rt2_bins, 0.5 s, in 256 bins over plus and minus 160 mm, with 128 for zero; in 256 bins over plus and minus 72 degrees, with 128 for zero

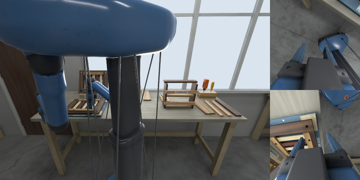R 443 -88 118, 11 3 -99, -71 70 -6, 78. L 507 219 82, 0 0 -100, -51 -86 0, 63. Base. Camera -484 311 648, 65 -65 -38, -71 -71 0

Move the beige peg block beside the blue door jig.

0 118 29 167 121 112 130 38 128 128 128 128 128 128 85 128 128 128
